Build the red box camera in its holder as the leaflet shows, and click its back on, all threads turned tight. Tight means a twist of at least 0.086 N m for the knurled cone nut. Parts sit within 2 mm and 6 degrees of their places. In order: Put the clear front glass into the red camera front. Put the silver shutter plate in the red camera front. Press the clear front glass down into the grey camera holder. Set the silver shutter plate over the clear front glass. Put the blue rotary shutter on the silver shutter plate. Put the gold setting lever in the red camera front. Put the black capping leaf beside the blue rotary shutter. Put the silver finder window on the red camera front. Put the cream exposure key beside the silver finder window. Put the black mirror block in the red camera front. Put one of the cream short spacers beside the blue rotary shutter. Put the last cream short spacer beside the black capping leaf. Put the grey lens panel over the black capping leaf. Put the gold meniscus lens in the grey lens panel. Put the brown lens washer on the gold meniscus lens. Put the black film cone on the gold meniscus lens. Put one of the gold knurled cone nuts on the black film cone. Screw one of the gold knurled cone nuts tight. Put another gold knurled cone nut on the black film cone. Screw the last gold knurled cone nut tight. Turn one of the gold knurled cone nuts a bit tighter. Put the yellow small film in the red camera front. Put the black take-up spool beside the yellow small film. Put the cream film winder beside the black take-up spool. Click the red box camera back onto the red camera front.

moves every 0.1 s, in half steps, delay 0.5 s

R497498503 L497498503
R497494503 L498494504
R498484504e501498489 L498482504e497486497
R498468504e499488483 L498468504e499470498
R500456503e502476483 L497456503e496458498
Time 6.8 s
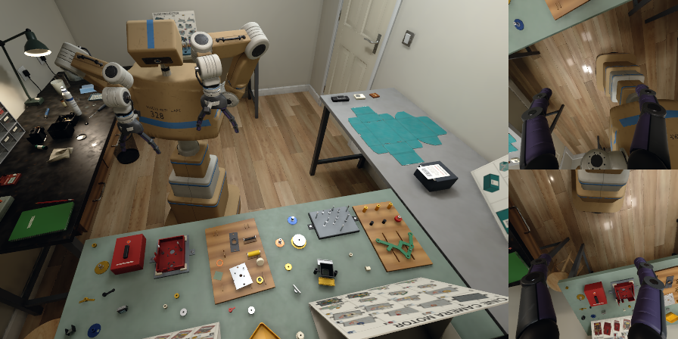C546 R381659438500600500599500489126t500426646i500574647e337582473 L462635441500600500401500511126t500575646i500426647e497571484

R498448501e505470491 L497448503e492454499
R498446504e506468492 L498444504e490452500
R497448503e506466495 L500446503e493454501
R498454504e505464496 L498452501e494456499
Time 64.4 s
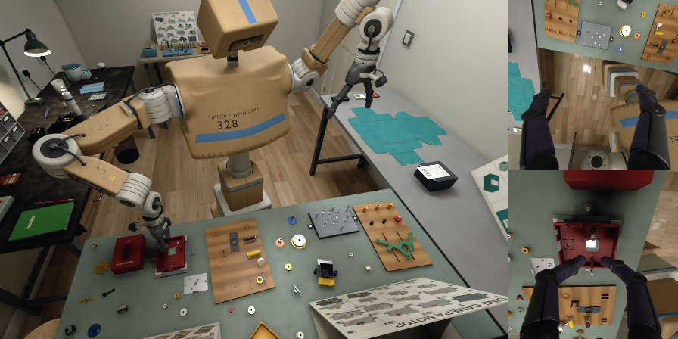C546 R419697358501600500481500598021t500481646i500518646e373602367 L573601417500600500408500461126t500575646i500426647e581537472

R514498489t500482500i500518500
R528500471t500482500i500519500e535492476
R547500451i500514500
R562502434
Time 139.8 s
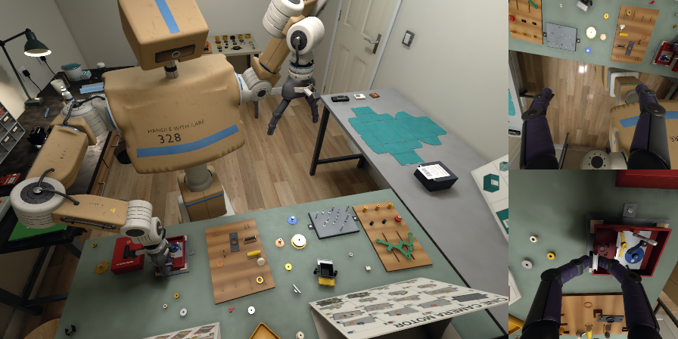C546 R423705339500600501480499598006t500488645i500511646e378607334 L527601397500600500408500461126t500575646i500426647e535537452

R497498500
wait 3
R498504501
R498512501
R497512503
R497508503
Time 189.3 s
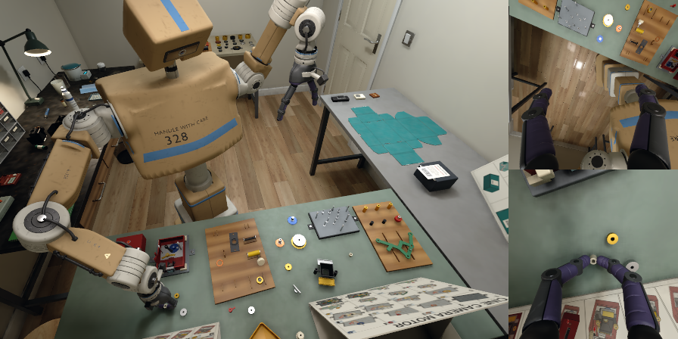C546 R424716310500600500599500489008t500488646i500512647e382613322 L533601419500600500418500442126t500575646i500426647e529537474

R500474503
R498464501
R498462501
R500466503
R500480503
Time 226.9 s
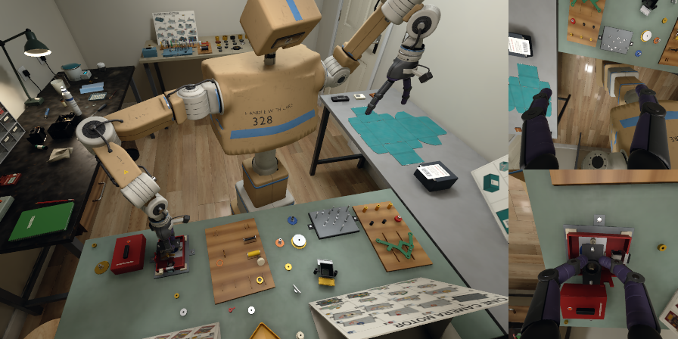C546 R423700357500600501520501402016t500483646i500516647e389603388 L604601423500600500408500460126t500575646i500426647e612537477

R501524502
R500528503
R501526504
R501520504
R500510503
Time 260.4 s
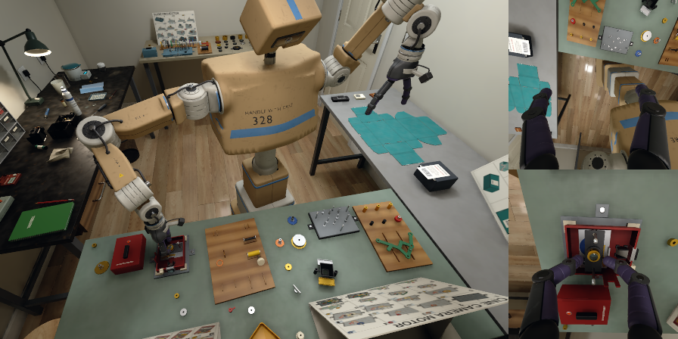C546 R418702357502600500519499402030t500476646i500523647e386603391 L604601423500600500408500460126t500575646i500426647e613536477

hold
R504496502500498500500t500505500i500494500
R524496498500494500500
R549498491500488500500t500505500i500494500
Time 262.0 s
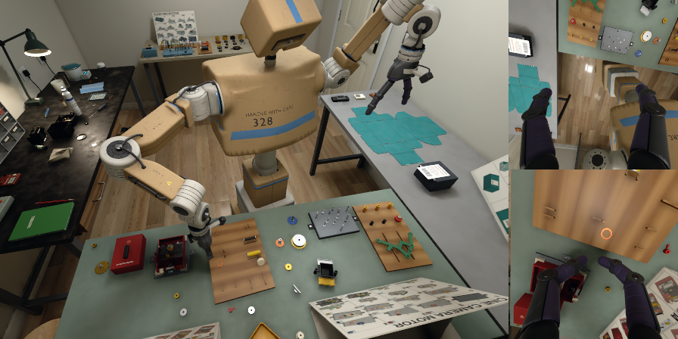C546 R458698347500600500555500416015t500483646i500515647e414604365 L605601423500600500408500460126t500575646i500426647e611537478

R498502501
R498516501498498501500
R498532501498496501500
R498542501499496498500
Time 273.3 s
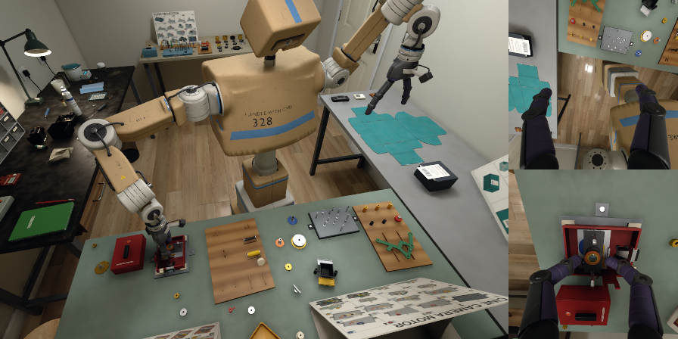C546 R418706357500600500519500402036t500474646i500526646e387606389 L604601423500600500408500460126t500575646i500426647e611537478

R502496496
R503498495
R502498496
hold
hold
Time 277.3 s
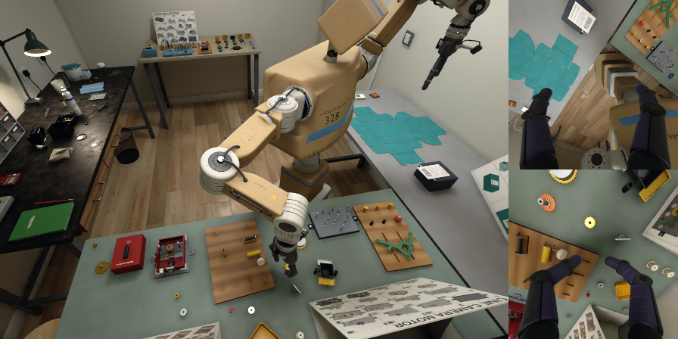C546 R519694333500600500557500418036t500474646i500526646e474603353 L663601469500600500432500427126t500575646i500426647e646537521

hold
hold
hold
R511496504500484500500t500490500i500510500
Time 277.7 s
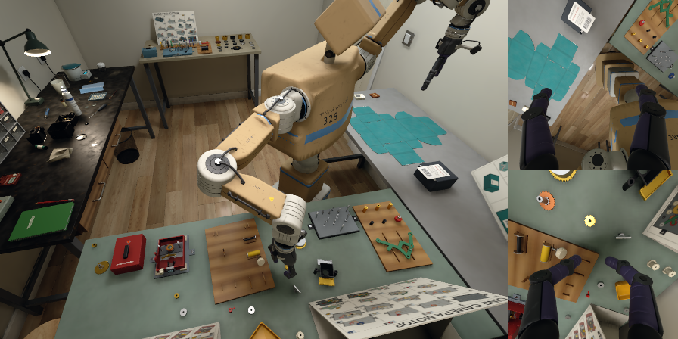C546 R519694333500600500557500418036t500474646i500526646e475603352 L663601468500600500432500427126t500575646i500426647e647537521

R522498505500464500500
R536498506500442500500
R545498507500428500500
R550498508500422500500
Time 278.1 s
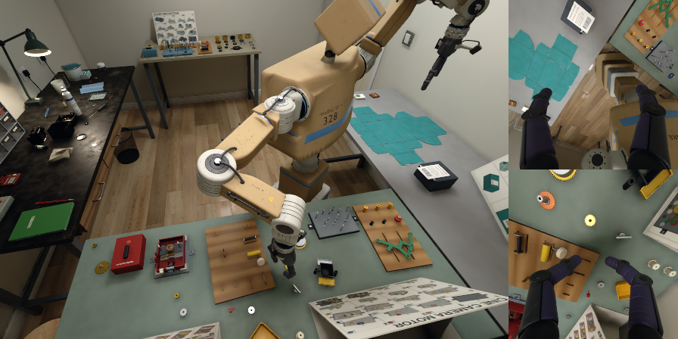C546 R519694333500600500557500418036t500474646i500526646e474603352 L662601468500600500432500427126t500575646i500426647e647537521

R550500508500420500500
R550500508499418498500
R550498508499418498500
R550498508500418500500e549496481
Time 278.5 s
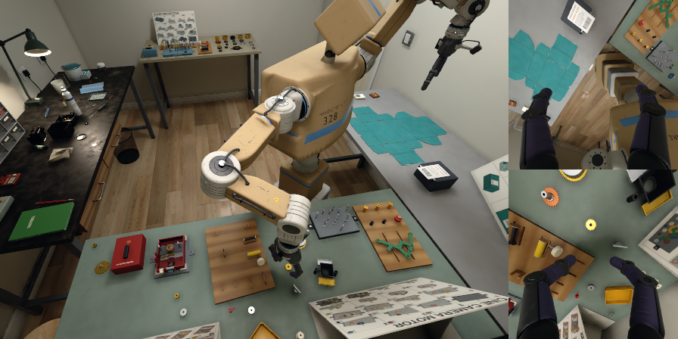C546 R523694333500600500575500434054t500464646i500535646e478604350 L663601468500600500432500427126t500575646i500426647e647537521

R550500508500420500500e554496481
R550500508500420500500e550500485
R548502507500422500500e551500486
R549502506500420500500
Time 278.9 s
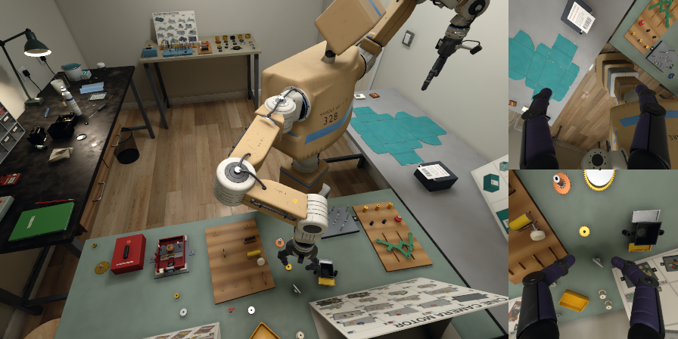C546 R533695334500600500599500485055t500464646i500536646e486605346 L663601468500600500432500427126t500575646i500426647e647537521

R550504508499418498500
R549506509499418498500
R546508509498424501500
R536506506498440501500
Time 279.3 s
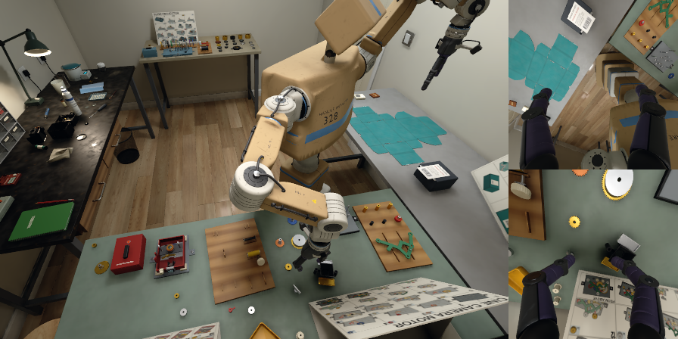C546 R544695335500600500590500544055t500464646i500536646e496604342 L663601468500600500432500427126t500575646i500426647e647537521

R528504506500456500500
R514500504499476498500
hold
hold
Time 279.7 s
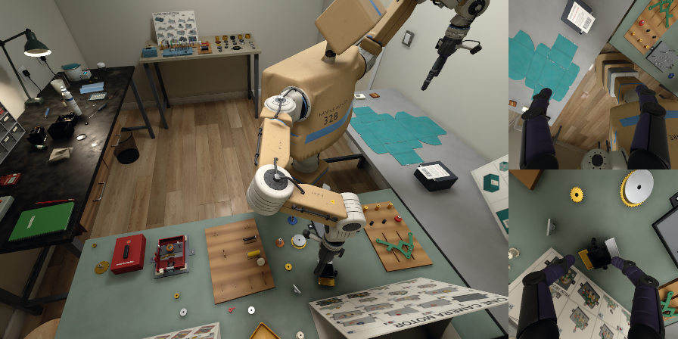C546 R555697336500600500549500587056t500464646i500536646e507605340 L663601468500600500432500427126t500575646i500426647e647537521

R498516501500496500500
R497536500500490500500
R497544500500490500500
R497540500499494498500e511516501
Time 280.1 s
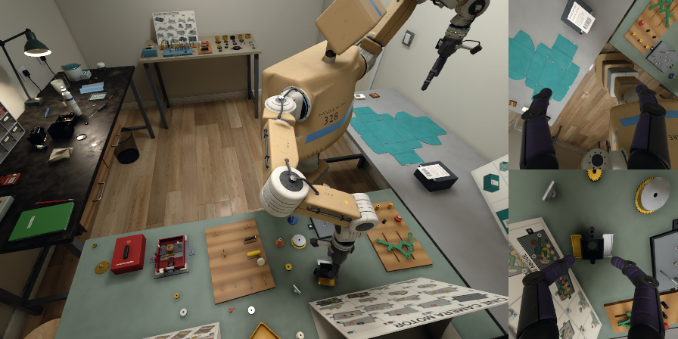C546 R561698337500600500518500598056t500464646i500536646e514605339 L663601468500600500432500427126t500575646i500426647e647537521

R497532503499496498500
R498522501
R498510501
R500502503
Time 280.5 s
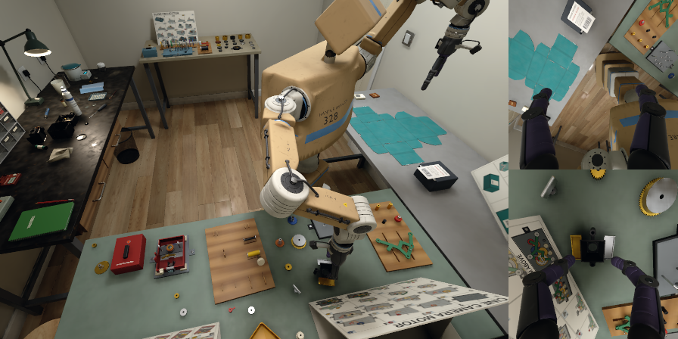C546 R561702337500600500514500599056t500464646i500536646e514607339 L663601468500600500432500427126t500575646i500426647e647537521

hold
hold
Rt500505500i500495500
hold
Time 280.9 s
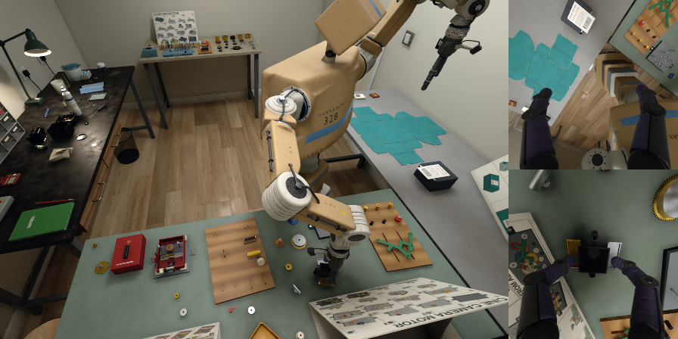C546 R561710336500600500511500599056t500464646i500536646e516610340 L663601468500600500432500427126t500575646i500426647e647537521

hold
Rt500505500i500495500
Ri500495500
Rt500504500
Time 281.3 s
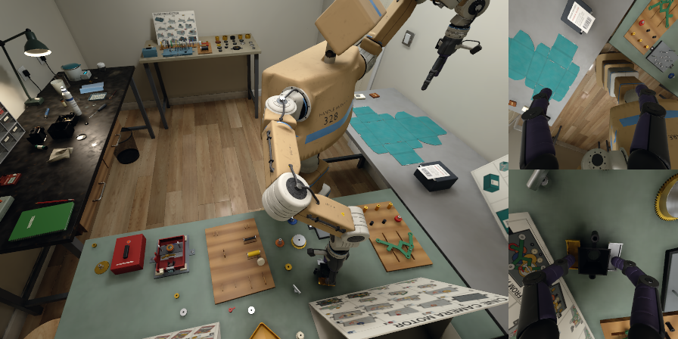C546 R561711336500600499511500599055t500464646i500536646e516611340 L663601468500600500432500427126t500575646i500426647e647537521

Rt500504500i500496500
Rt500504499i500494499
Rt500514496i500478493
Rt500523491i500465485
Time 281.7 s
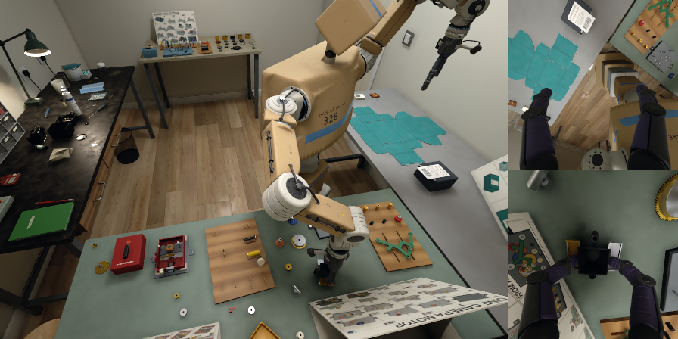C546 R561711336500600499511500599043t500470646i500530646e516611340 L663601468500600500432500427126t500575646i500426647e647537521

Rt500526490i500462483
Rt500526489i500462482
Rt500526490
hold
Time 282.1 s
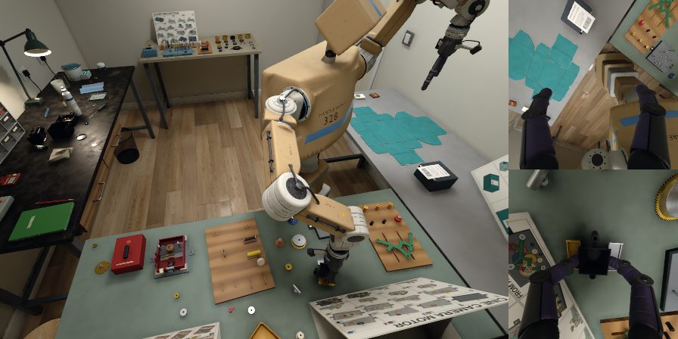C546 R561711336500600499511500599038t500473646i500528646e516611340 L663601468500600500432500427126t500575646i500426647e647537521

Rt500525490
hold
R500490503
R500484503
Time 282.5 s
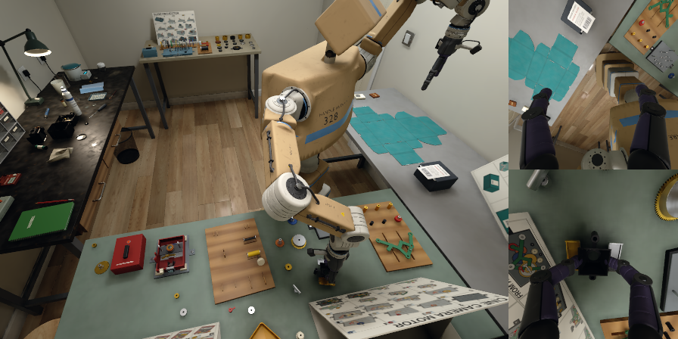C546 R561711336500600499511500599034t500475645i500526646e516611340 L663601468500600500432500427126t500575646i500426647e647537521

R500472503
R498464501
R498462501
R497466503
R500478503
hold
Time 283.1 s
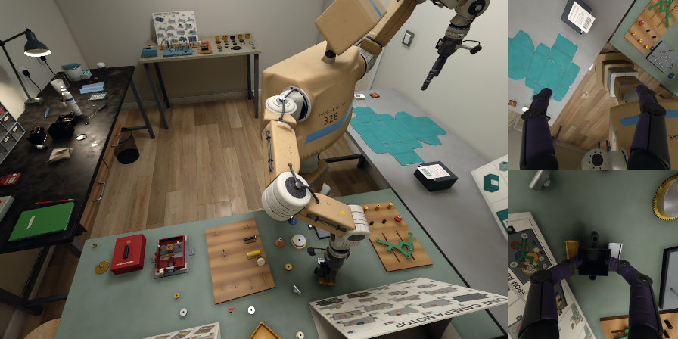C546 R561709336500600499511501599033t500476645i500526646e515610340 L663601468500600500432500427126t500575646i500426647e647537521

hold
hold
R489476506
R476454512
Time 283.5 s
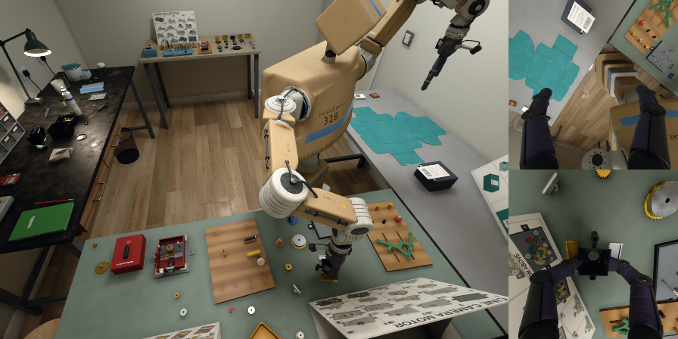C546 R560702336501600499511501599033t500476645i500526646e513607339 L663601468500600500432500427126t500575646i500426647e647537521

R454438523
R435440531501500502500e437462508 Le501500494
R435460531e445470512
R446482526
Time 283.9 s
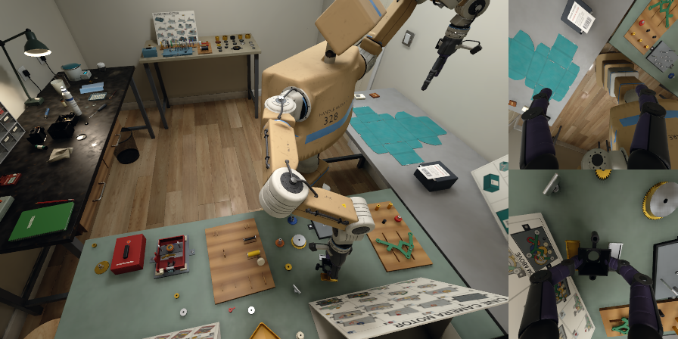C546 R560701336500600500511500599033t500476645i500526646e514606339 L663601468500600500432500427126t500575646i500426647e647537521

R470496514
R489498506
hold
hold
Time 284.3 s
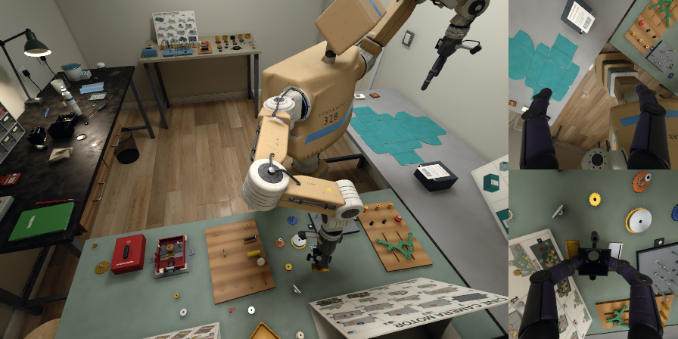C546 R550690341501600499511501599033t500476645i500526646e503600340 L663601468500600500432500427126t500575646i500426647e646537521

hold
B499496493
B497488481
B495479468
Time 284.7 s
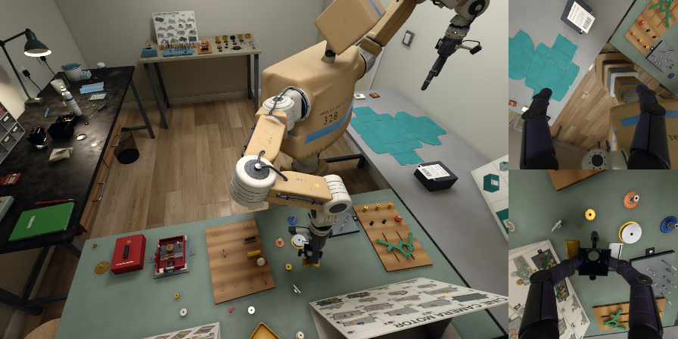C546 R545689343500600500511500599033t500476645i500526646e496599342 L663601468500600500432500427126t500575646i500426647e647537521

B494471456
B492464445
B490458436
B488454428
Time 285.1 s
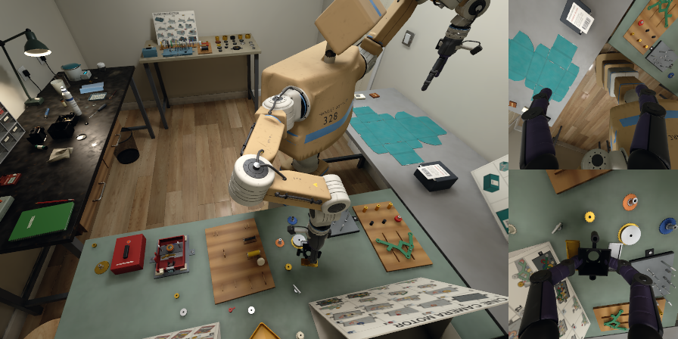C546 R542689343500600500512500599033t500476645i500526646e495599342 L662601466500600500431500428126t500575646i500426647e647537520

B487452425
B486450422
B487451424
B488452427
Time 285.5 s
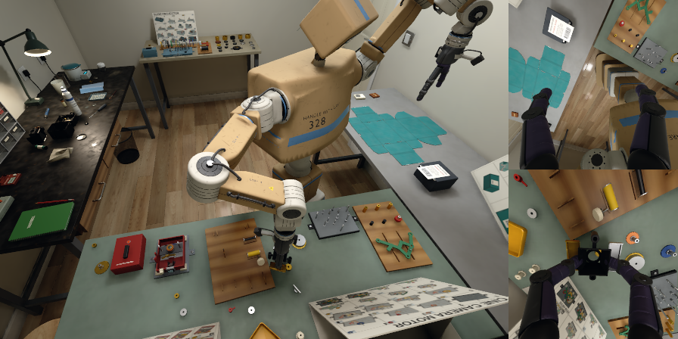C546 R513689339500600500526500597033t500476645i500526646e470599345 L649601444500600500421500438126t500575646i500426647e642537503

B489457434
B490462441
B492468450
B495476463
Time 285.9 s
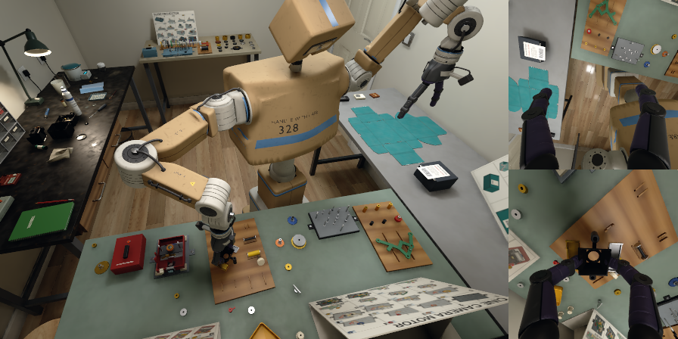C546 R468689342500600500547500589033t500476645i500526646e427599357 L623601415500600500410500457126t500575646i500426647e630537474

B496484476
B498493490
hold
hold
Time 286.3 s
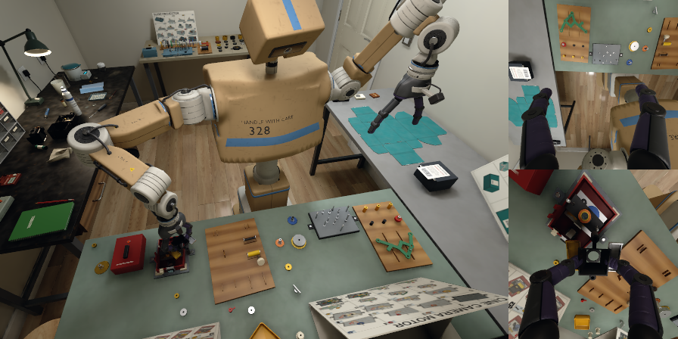C546 R430689353500600500562500578033t500476645i500526646e392599375 L597601395500600501403500475126t500575646i500426647e614537450

hold
hold
R497498503500482500500
R500498500501460502500
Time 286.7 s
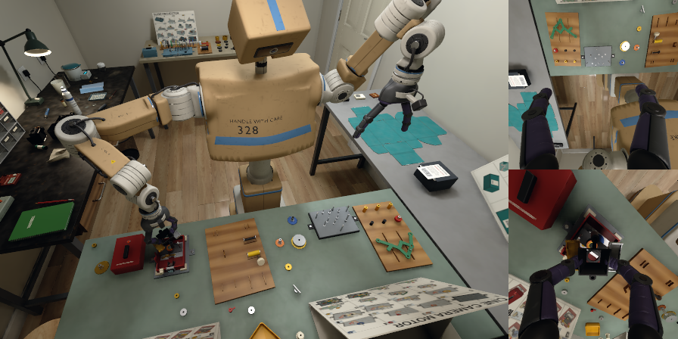C546 R419689357500600500567500574033t500476645i500526646e379599384 L588601389500600500402500481126t500575646i500426647e606537442

R500498500501438502500
R500500500501424502500
R497500500503418500500
R497500500503418500500
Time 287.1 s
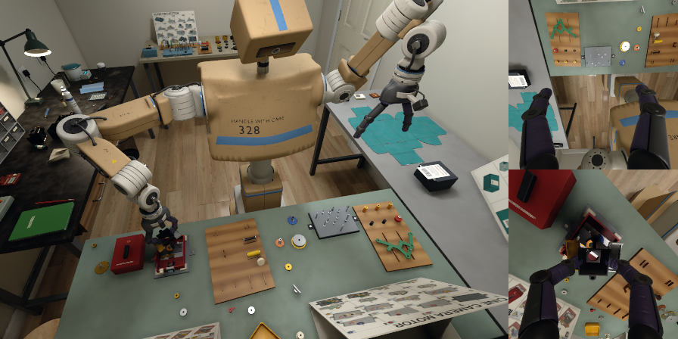C546 R419689357500600500566500575033t500476645i500526646e379599385 L588601389500600500402500481126t500575646i500426647e606537442

R497500500503432500500
R500500500501452502500e508492491
R501498502500474500500
hold
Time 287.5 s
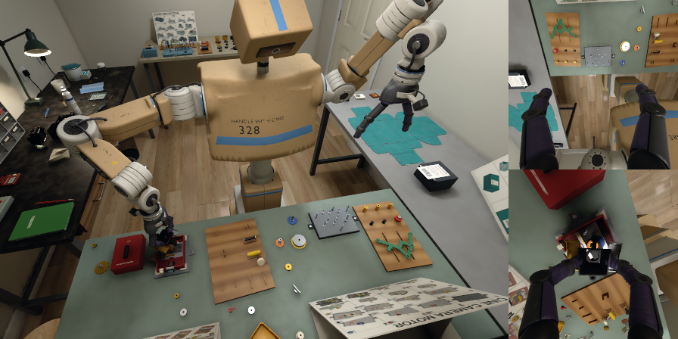C546 R419690357499600501524499597033t500476645i500526646e380599384 L588601389500600500402500480126t500575646i500426647e606537442

R501496504500498500500
hold
R501498502
R501504504501500502500
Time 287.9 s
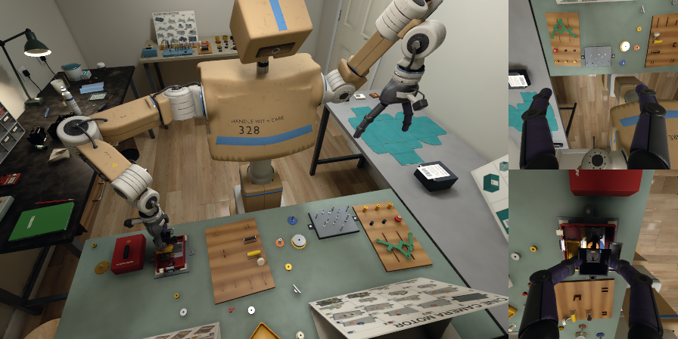C546 R418690356498600502480498598033t500476645i500526646e381599383 L588601390500600500402500480126t500575646i500426647e606537442

R501512504
R501512504
R503508503500500500500
hold
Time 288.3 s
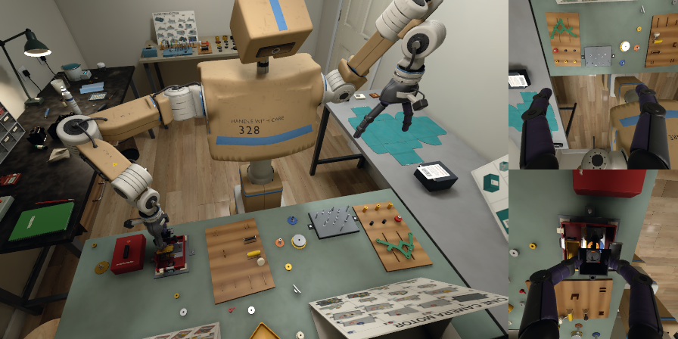C546 R419690356498600502478498598033t500476645i500526646e381598383 L588601390500600500402500480126t500575646i500426647e606537442

hold
hold
hold
R500496503
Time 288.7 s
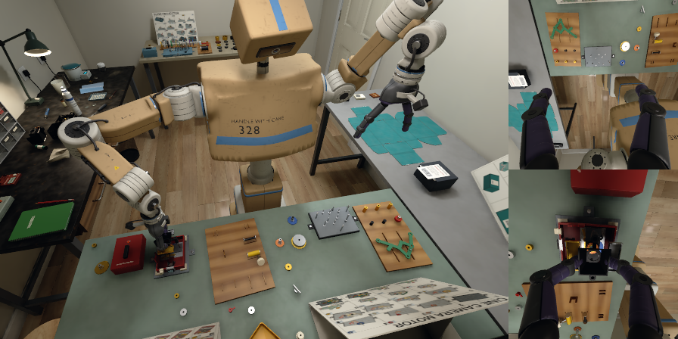C546 R419693357498600503478497598033t500476645i500526646e381599382 L588601389500600500402500480126t500575646i500426647e606537442

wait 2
R500498503
hold
R500502503
R500508503
R500510503
R501508502
hold
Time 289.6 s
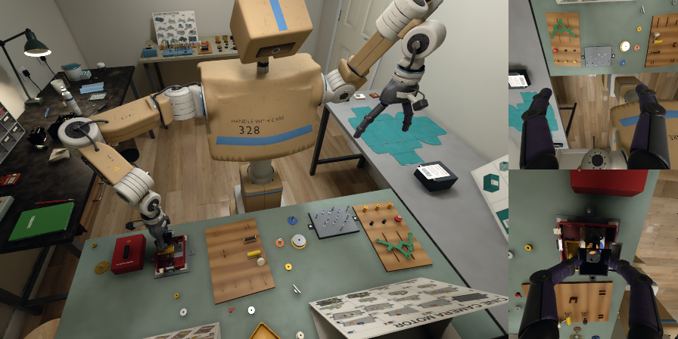C546 R419693357498600503478497598033t500476645i500526646e381600382 L588601390500600500402500480126t500575646i500426647e606537442

hold
hold
R501510504
R501522504
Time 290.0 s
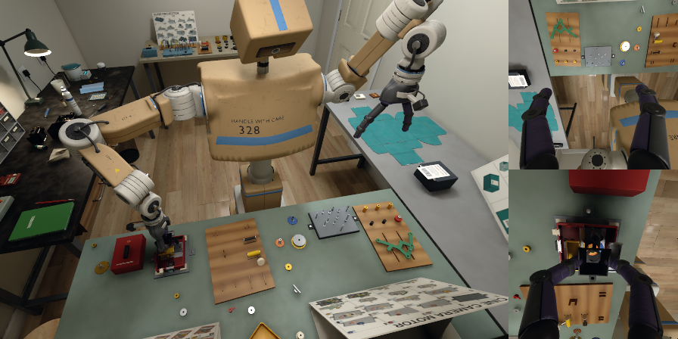C546 R418695357498600503478497598033t500476645i500526646e382601382 L588601390500600500402500480126t500575646i500426647e606537442

R500526503
R500524503
R500516503
R500508503
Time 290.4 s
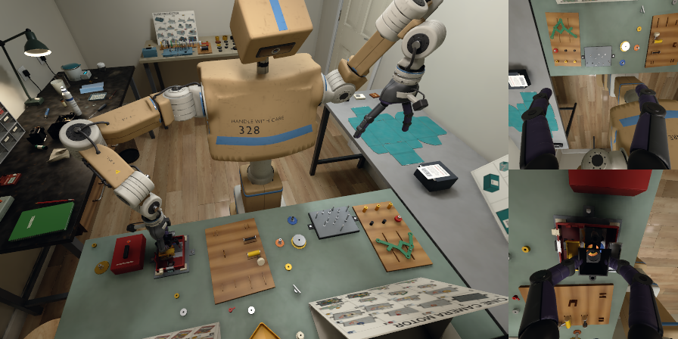C546 R418696357498600503478497598033t500476645i500526646e382601381 L588601390500600500402500480126t500575646i500426647e606537442

R500502503
hold
R500498503
hold
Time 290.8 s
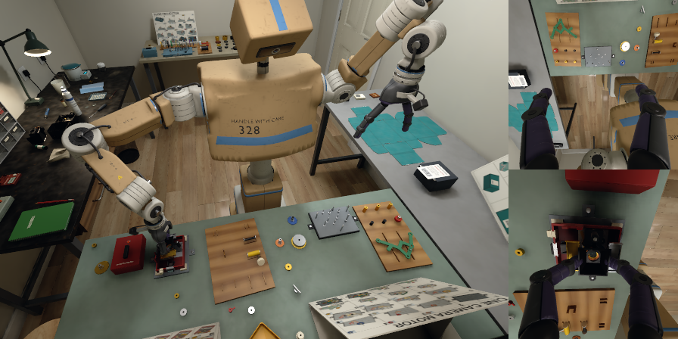C546 R418701357498600503478496598033t500476645i500526646e383603380 L588601389500600500402500480126t500575646i500426647e606537442

Rt500519494i500470488
Rt500506498i500489497
Rt500499500i500501500
Rt500497500i500503500
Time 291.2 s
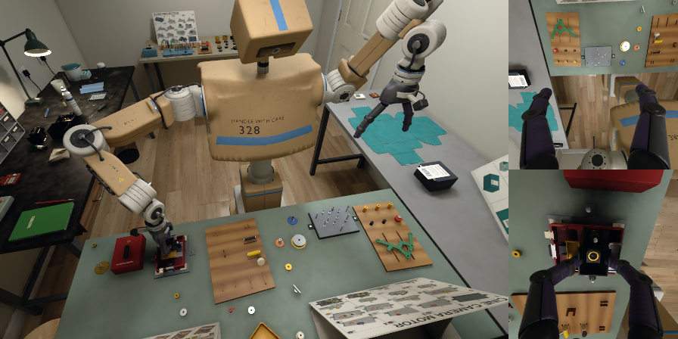C546 R418703357498600503478497598033t500476645i500525646e383604380 L588601390500600500402500480126t500575646i500426647e606537442

Rt500496500i500505500
Rt500492500i500508500
Rt500493501
Ri500504501
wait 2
R501482502
